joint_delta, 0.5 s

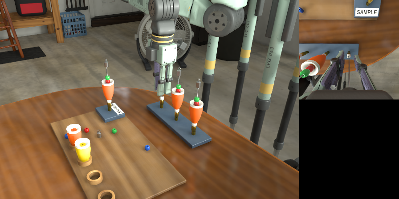R joints 71 98 -78 145 -76 91 -100, 501 10 852, 1 -1 -100, -10 -99 1, 27. Torso joints 611. Base. Camera 1004 630 1258, -52 -70 -49, -80 59 1

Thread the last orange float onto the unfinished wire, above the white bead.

R395513472328485512434525 B500500500
